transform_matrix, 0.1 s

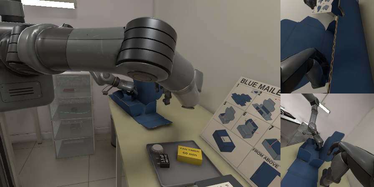R 567 -136 141, 10 46 -88, 19 86 47, 29, tips 17 15 108, 27 78 109, 6 44 75, -13 40 67. L 603 172 39, 62 19 -76, -59 76 -29, 0, tips 12 -37 106, 24 -49 109, 6 -45 64, -14 -43 57. Base. Camera 74 -711 407, 52 79 -32, 84 -53 4
right matrix: -0.976 0.191 0.105 0.567 0.218 0.863 0.455 -0.136 -0.003 0.467 -0.884 0.141; gripper: 0.029; thumb: 0.017 0.015 0.108; index: 0.027 0.078 0.109; middle: 0.006 0.044 0.075; ring: -0.013 0.040 0.067
left matrix: -0.520 -0.586 0.621 0.603 -0.625 0.757 0.191 0.172 -0.582 -0.289 -0.760 0.039; gripper: 0.000; thumb: 0.012 -0.037 0.106; index: 0.024 -0.049 0.109; middle: 0.006 -0.045 0.064; ring: -0.014 -0.043 0.057
base: 0.000 0.000 0.000

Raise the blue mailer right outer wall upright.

right matrix: -0.976 0.193 0.102 0.569 0.218 0.864 0.454 -0.136 0.000 0.465 -0.885 0.140; thumb: 0.017 0.015 0.107; middle: 0.006 0.044 0.076
left matrix: -0.532 -0.586 0.612 0.601 -0.621 0.761 0.188 0.171 -0.575 -0.280 -0.768 0.028; thumb: 0.021 -0.056 0.095; index: 0.023 -0.030 0.092; ring: -0.013 -0.043 0.057
